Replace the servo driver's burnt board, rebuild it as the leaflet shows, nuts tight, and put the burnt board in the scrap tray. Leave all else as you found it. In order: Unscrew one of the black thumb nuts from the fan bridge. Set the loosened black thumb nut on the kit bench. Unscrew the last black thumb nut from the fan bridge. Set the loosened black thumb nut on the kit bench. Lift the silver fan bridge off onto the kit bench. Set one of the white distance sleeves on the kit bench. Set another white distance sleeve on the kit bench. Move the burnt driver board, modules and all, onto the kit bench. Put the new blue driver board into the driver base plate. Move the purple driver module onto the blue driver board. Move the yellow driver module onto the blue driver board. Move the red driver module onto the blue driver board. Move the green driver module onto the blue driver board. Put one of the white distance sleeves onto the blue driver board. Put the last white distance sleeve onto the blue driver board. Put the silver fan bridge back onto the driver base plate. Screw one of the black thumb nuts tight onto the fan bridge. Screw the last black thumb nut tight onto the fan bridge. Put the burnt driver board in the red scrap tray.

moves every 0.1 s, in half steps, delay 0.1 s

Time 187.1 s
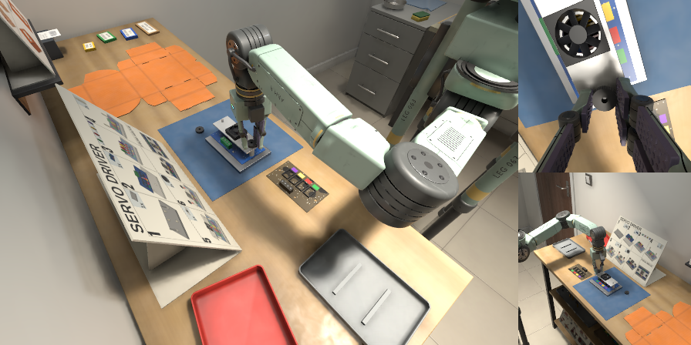C551 R497622373500600500597500524024e551575303

R500500502500610500500
R500500502500610500500
R500500502502610500500e498510500
R500500502502610500500e504488500
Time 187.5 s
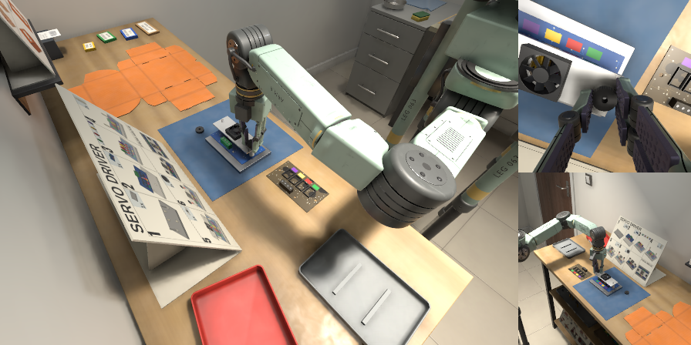C551 R497622373500600499584500446024e551576303

R500500502500608500500
R500500502500612500500
R500500502500608500500e500494502
R502500502500608500500e504484500
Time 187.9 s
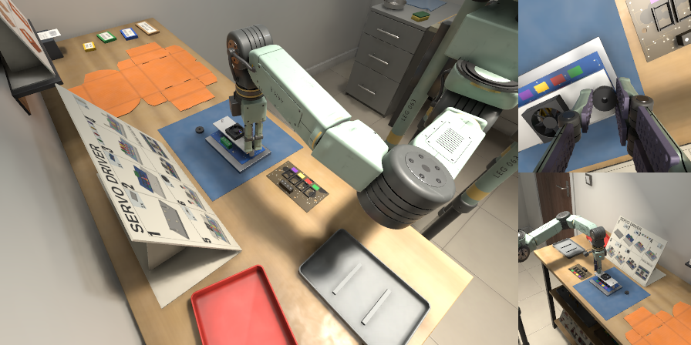C551 R497622373500600500515500401024e551577303

R502500502500608500500
R502500502500600500500
R502500502500562500500
R500500502500522500500
